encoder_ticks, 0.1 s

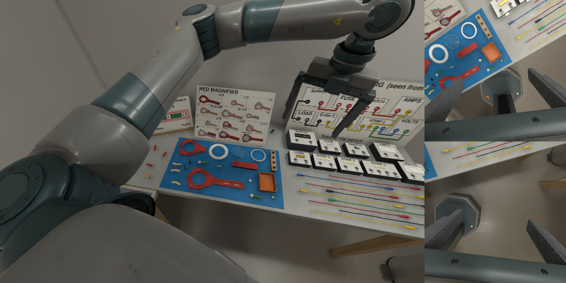R joints -15 124 15 121 -62 72 -145, 449 -427 430, 0 0 -100, 0 -100 0, 128. L joints 98 15 -81 96 -81 101 -98, 567 -5 423, 0 0 -100, 0 -100 0, 128. Torso joints 898. Base. Head 33 50. Camera 120 40 756, 54 35 -77, 55 -84 0
1881,3457,2220,3424,1340,2868,403,128,3166,2219,1132,3141,1129,3193,939,128,898,0,0,2048,2426,2616

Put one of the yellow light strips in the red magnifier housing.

1881,3457,2221,3426,1341,2867,404,128,3182,2257,1112,3189,1147,3168,988,88,898,0,0,2048,2425,2616
